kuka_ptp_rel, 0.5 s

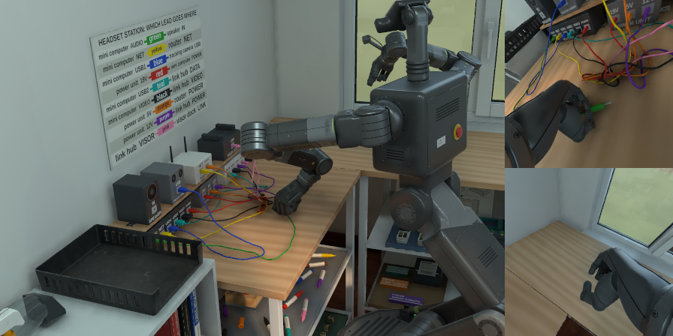R joints 84 77 -51 138 -115 107 -65, 397 -337 327, 35 21 -91, 52 -85 0, 6, tips 18 32 107, 18 63 107, 7 44 74, -10 40 66, -21 39 59. L joints 85 29 -123 118 -134 97 -9, 387 178 -5, 15 -7 -99, -41 -91 0, 0, tips 17 -38 106, 19 -52 107, 7 -44 68, -10 -40 60, -21 -39 54. Torso joints 252. Base. Camera -786 1531 907, 65 -66 -38, -73 -68 -6

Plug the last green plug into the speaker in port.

R: GRIP(6.2)
L: PTP_REL {A1 1.38, A2 0.65, A3 0.76, A4 1.56, A5 1.23, A6 0.92, A7 -0.38}
L: SET_thumb({thumb_x -2.1, thumb_y 7.2, thumb_z 5.5})
L: SET_index({index_x -2.1, index_y -6.4, index_z 5.4})
L: SET_middle({middle_x 0.1, middle_y -1.1, middle_z -1.4})
L: SET_ring({ring_x -0.9, ring_y -2.1, ring_z -0.3})
L: SET_little({little_x -0.7, little_y -1.0, little_z -2.2})
